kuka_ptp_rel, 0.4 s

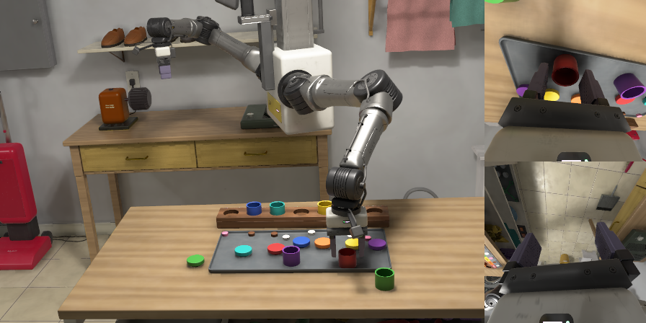R joints 125 51 -101 109 -64 98 -123, 453 -251 330, 0 0 -100, 0 -100 0, 94. L joints 58 114 -95 73 115 -62 26, 109 824 49, 0 0 -100, 96 -29 0, 54. Torso joints 341. Base. Camera 546 2113 763, -14 -93 -33, -98 18 -8

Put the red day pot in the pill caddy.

L: PTP_REL {A1 0.25, A2 -0.60, A3 -1.19, A4 -0.25, A5 0.33, A6 0.98, A7 -0.13}
L: GRIP(41.0)
